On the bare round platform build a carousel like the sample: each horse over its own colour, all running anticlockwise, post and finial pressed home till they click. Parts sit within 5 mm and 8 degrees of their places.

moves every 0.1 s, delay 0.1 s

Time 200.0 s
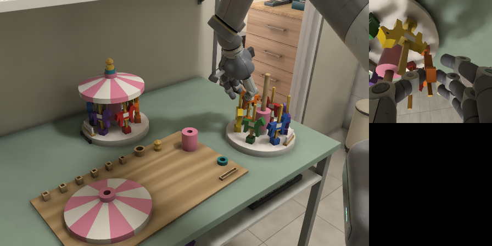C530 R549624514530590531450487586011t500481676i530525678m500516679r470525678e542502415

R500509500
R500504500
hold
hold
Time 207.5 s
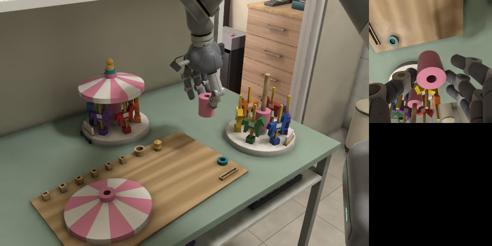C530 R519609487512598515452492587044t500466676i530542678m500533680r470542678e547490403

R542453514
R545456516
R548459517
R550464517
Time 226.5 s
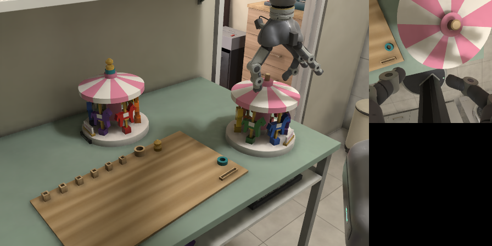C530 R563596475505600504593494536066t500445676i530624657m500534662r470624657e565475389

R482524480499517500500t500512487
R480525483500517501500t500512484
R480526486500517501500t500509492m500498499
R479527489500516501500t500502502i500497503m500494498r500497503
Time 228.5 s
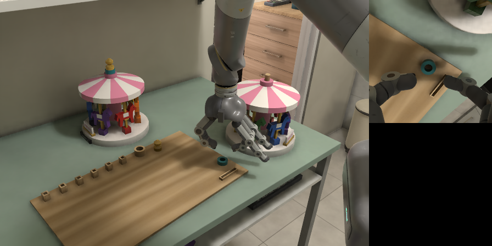C530 R529643462504600499596496471041t500466657i530622659m500531660r470619662e530501396

hold
R500500500i500503497
R501501500
R500504500
R500509500i500503497
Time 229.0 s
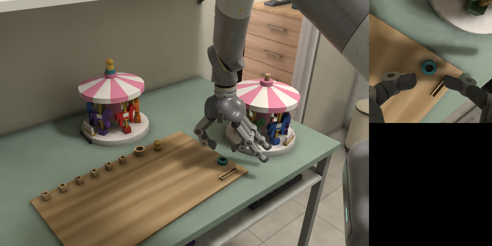C530 R529643462504600499596496471041t500466657i530621661m500531660r470619662e530502396

R500516500
R500522500
R500520499i500503497
R500514500
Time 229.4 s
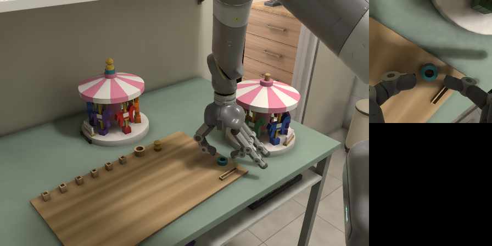C530 R529650462504600499596496471041t500466657i530620662m500531660r470619662e528506399

R500509500i500503497
R500506500i500503497
R500503500i500503497
Rt500500501i500503497
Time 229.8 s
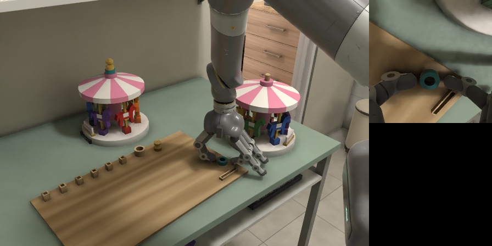C530 R529655462504600499596496471041t500466657i530618663m500531660r470619662e526509401

hold
Ri500505496
Rt500505501i500509492m500496500
Rt500508501m500493500
Rt500502500i500505495m500497499r500505496
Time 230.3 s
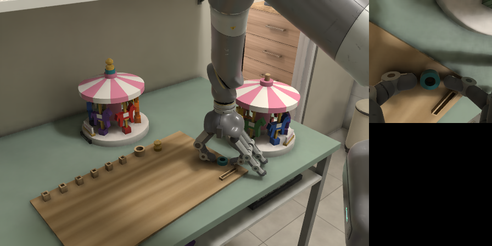C530 R529655462503600499596497471040t500467658i530618663m500531660r470619662e526508401

Rt500504499i500501499m500494498r500502498
Rt500505498i500497503m500491496r500497502
Ri500494504r500493506
Rt500505499i500494505m500493498r500494505
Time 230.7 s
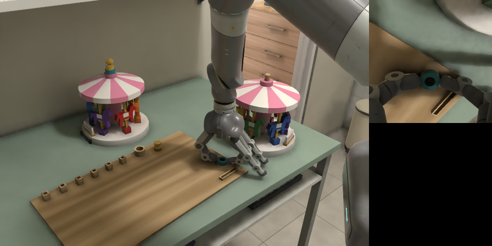C530 R529655462503600499596496471027t500472657i530617664m500523658r470617663e526509401

Rt500505498i500493505r500496503
Rt500506498i500492505m500494498r500496503
Ri500494504m500493498
Rt500506499i500495503r500498501
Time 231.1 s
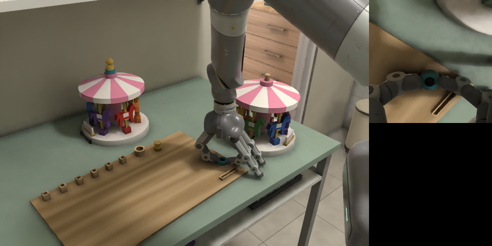C530 R529655462504600499596496471025t500474657i530609669m500522658r470610669e526509401

Ri500495503m500492497
hold
Rm500491497r500497502
Rr500496503
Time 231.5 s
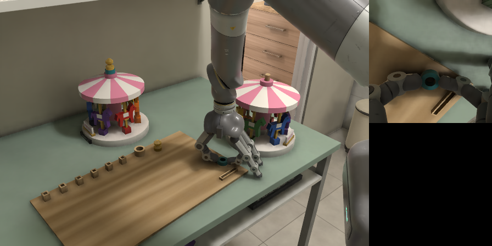C530 R529655462504600499596496471024t500475657i530603673m500522659r470608670e526509401

R500499500
R500494500r500499500
R500487500r500503498
R501476500
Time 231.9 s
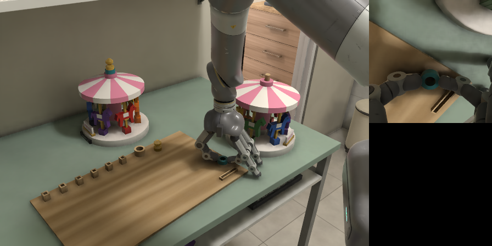C530 R529653462504600499596496471024t500475658i530602674m500522659r470603673e527508400

R502465501
R505454503
R508447504
R513443507
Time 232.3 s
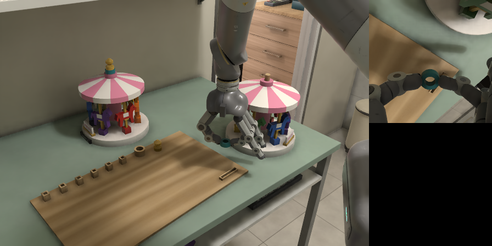C530 R530636463503600499596497471024t500475658i530602674m500522659r470605672e532499394

R518442510
R522445515
R526449520
R531455527
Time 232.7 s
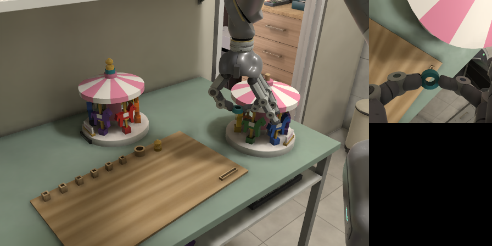C530 R539611468503600499596497471024t500475658i530602674m500522659r470606672e543487388

R535462533
R535474537
R532485537
R526494533
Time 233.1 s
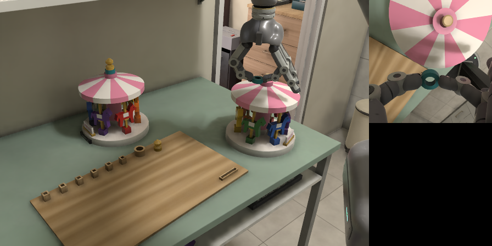C530 R554596483503600499596496471024t500475658i530602674m500522659r470606672e551483393

R520499526
R513501518
R507502510
R502501504
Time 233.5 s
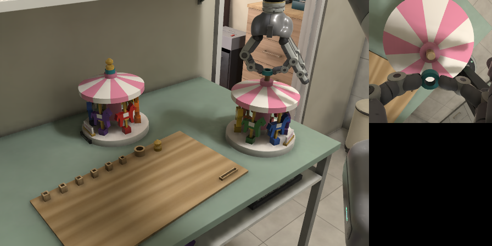C530 R561596493504600498596496471024t500475658i530602674m500522659r470606672e552487403

hold
R500500500
hold
R500500501
R501500505
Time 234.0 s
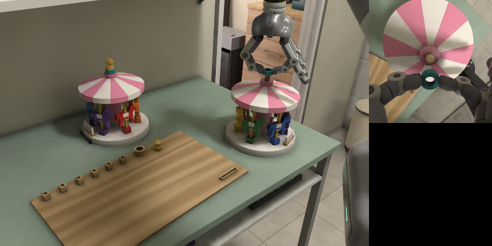C530 R562596494504600499596496471024t500475658i530602674m500522659r470606672e552488404

R503500510
R504500514501500501500
R505500515501500502500
R504502510
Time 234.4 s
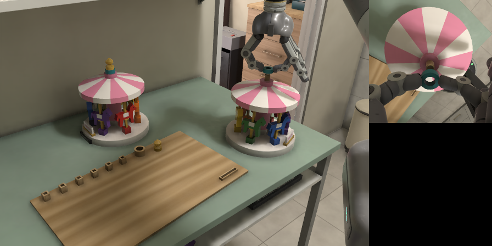C530 R563596498503600499596497471024t500475658i530602674m500522659r470606672e552489407

R502505504
R499505501
R500505500
R501505500
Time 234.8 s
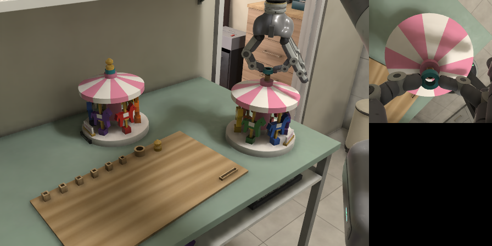C530 R563598500502600499596498471024t500475658i530602674m500522659r470606672e552491410

R500506500
R500509499
R500511499
R500510500
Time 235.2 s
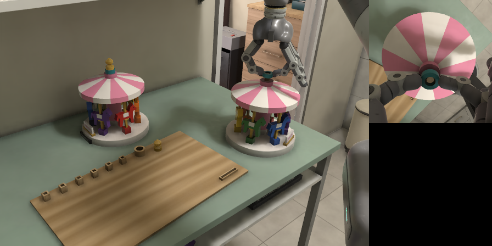C530 R564601500502600500596498471024t500475658i530602674m500522659r470606672e551492411

R500507500
hold
R500501500
hold
hold
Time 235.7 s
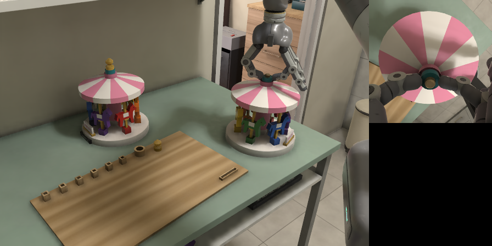C530 R564604500502600500596498471024t500475658i530602674m500522659r470606672e550493412

Rt500504498i500499500m500493497r500502499
Rt500501499m500497499r500501500
R500500500500499500500t500499500i500501500m500501500
Rt500498500m500502500
Rt500497500m500503500
R500499500t500495500m500504500
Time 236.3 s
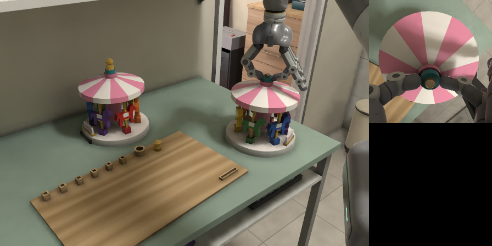C530 R564604500502600500596498472028t500473658i530603673m500524660r470606672e550493412

R500494500500501500500t500493500i500507495m500507500r500508494
R500487500t500495500i500516489r500507495
R500479499i500516489r500514490
R499475499r500512491
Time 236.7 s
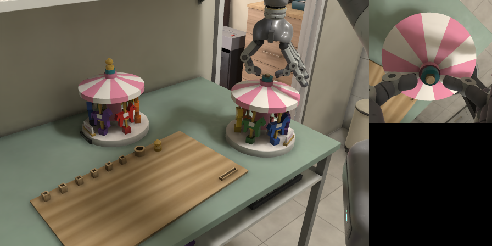C530 R564600500502600500596498471040t500467657i530613667m500531660r470608670e551492411

R494476496i500507494
R486481492i500506494
R471488484i500505495r500505496
R459496476r500505496
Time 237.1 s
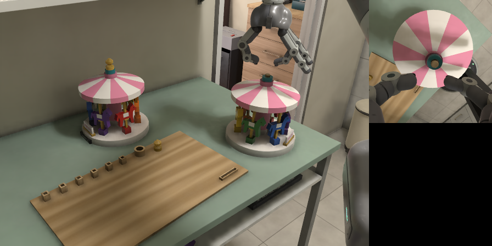C530 R559590498502600500596498471042t500466657i530622659m500531660r470616664e552488406

R450506473r500505496
R446515474i500501499r500505495
R446522477499500499500r500504496
R447526479r500504496
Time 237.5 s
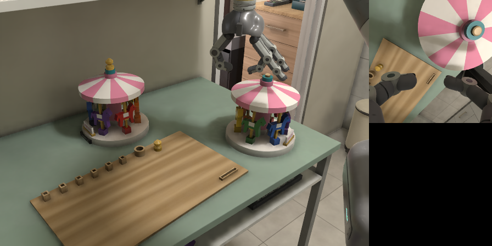C530 R537594486502600500596498471042t500466657i530624657m500531660r470621661e546487396

R448531483r500503497
R449534486500500500500
R450537489
R451539492r500503497
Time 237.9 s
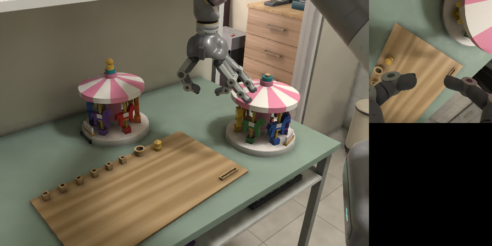C530 R513608479504600499595496470042t500466657i530624657m500531660r470619662e534496393

R453541495500500500500r500503497
R454542499r500503497
R459540502r500503497
R464537504
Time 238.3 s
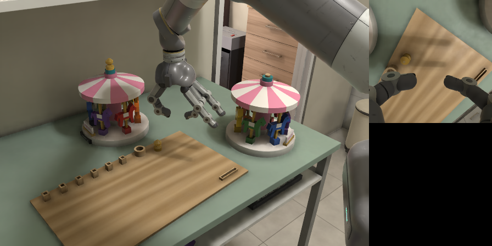C530 R492627477505600498595495470042t500466657i530624657m500531660r470617664e522511395

R471531505r500505496
R479524506
R487516506
R493509504r500505496
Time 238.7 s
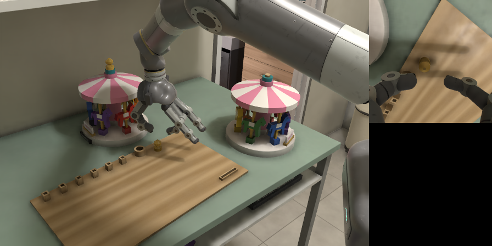C530 R481640478505600498595495470042t500466657i530624657m500531660r470619662e515526399

R497504502r500505496
hold
hold
Rr500502498
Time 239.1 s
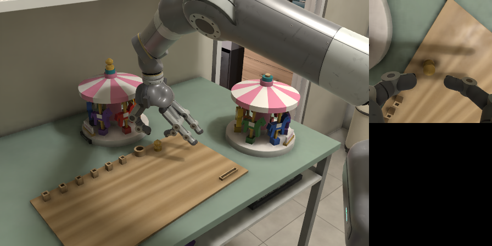C530 R479641479504600499595496470042t500466657i530624657m500531660r470623658e514528400

R500500500t500503500m500498500r500502498
R500506500i500499501m500496499r500501499
R500512500i500501500m500498500r500502498
R500519500t500503499i500499502m500496499r500501499
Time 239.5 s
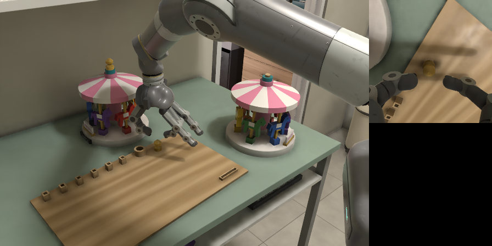C530 R479643479504600499595496470037t500468657i530624657m500529659r470622659e514529401

R500522500t500499501i500500501m500501501r500503498
R501518500t500500501m500500501r500504497
R500511500m500501501r500502498
R500507500i500501499r500501499
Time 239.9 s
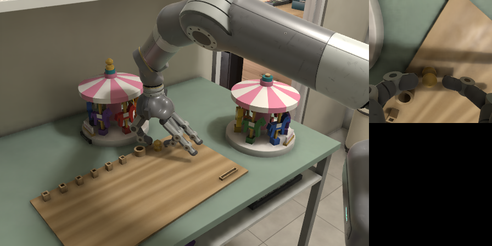C530 R480651479504600499595495470036t500469658i530624658m500529660r470625657e513534402

R500505500
R500503500r500502498
hold
Rr500503497
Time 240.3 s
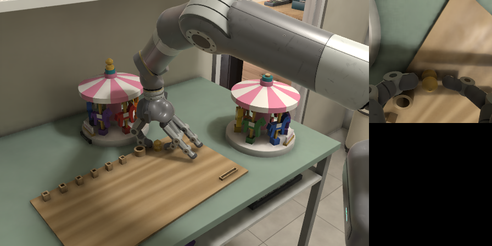C530 R480653479504600499595496470036t500469658i530624657m500529660r470622659e513535402

hold
Rt500505500m500496500r500502498
Rt500512500m500488500
Rt500512500m500488500
Rt500500499i500499500m500498499
Rt500502497i500495504m500495496r500500499
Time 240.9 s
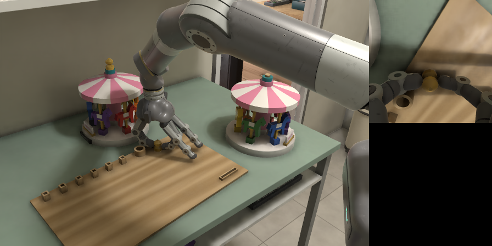C530 R480653479504600499595496470020t500477658i530624657m500520660r470622660e513535402

R500500500t500505495i500493506m500489493r500497503
Rt500509496i500492506m500487494r500493505
Ri500492506r500493505
Rt500508497i500492506m500487495r500492505
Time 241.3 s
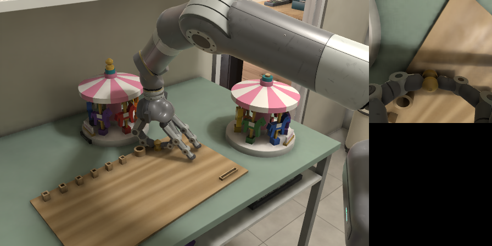C530 R479653479504600499595496470018t500478657i530618662m500519658r470617664e513535402

Ri500492505r500492505
Ri500492505m500487494r500492505
Ri500492505r500492505
R500499500i500492505r500492505
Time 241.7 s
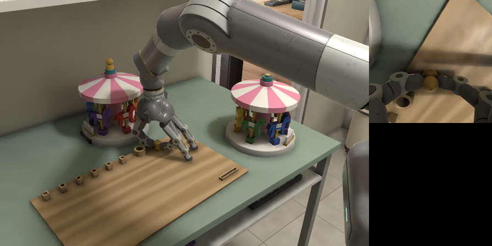C530 R479653479504600499595496470017t500478657i530608669m500519659r470607670e513535402

R500498500i500492504r500493504
R500494500i500492504
R501488499
R506478497i500496502r500498501
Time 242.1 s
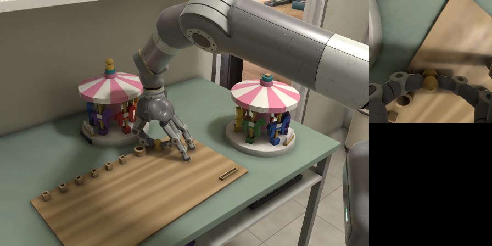C530 R480652479504600499595496470017t500478657i530599674m500519659r470600674e513534402

R513469494
R524461492
R534456490
R540455490
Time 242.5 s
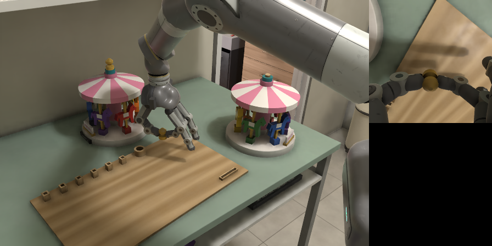C530 R485639477504600499595496471017t500478657i530595676m500519659r470598675e516522398

R543457491
R546459495
R548461498
R549463501
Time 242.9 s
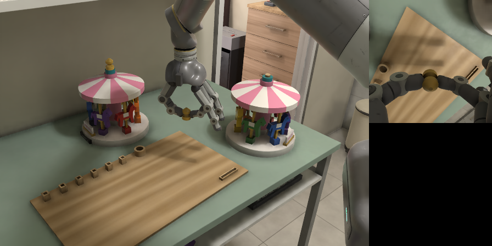C530 R504620473503600499595497470017t500478657i530595676m500519659r470598675e527503391

R550466504
R552468509
R553471514
R553475518
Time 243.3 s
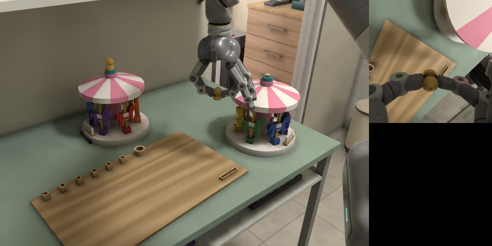C530 R526604475503600499595497470017t500478657i530595676m500519659r470598675e540490389

R553479522
R549484525
R542490525
R532496523
